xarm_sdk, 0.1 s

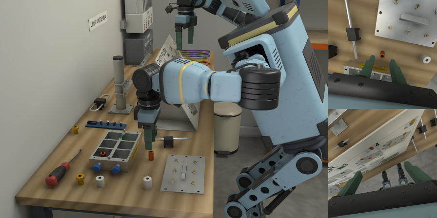R 379 52 1134, 0 0 -100, 0 -100 0, 110. L 287 546 947, 1 -1 -100, -28 96 -1, 40. Base. Camera -149 1353 1468, 40 -82 -41, -90 -43 -1
right.set_servo_cartesian([378.9, 51.7, 1134.0, -180.0, 0.0, 0.0])
right.set_gripper_position(850)
left.set_servo_cartesian([286.8, 546.3, 946.7, -179.2, 0.2, -163.9])
left.set_gripper_position(306)
base.move(0.0, 0.0, 0.0)

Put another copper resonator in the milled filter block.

right.set_servo_cartesian([379.0, 51.8, 1134.0, -180.0, 0.0, 0.0])
left.set_servo_cartesian([286.0, 545.7, 929.7, -179.2, 0.1, -163.9])
